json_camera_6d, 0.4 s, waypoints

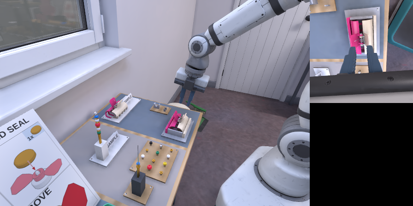R 117 -7 731, -15 79 60, 91 34 -23, 19. Base. Camera 517, 3 -85 -53
{"arm": {"position": [0.117, -0.007, 0.731], "rotation": [0.385, -0.512, 0.768, 0.911, 0.343, -0.228], "gripper": 0.019}, "base": [0.000, 0.000, 0.000]}

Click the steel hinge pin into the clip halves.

{"arm": {"position": [0.115, -0.007, 0.714], "rotation": [0.388, -0.519, 0.762, 0.902, 0.385, -0.197], "gripper": 0.050}, "base": [0.001, 0.000, 0.000]}
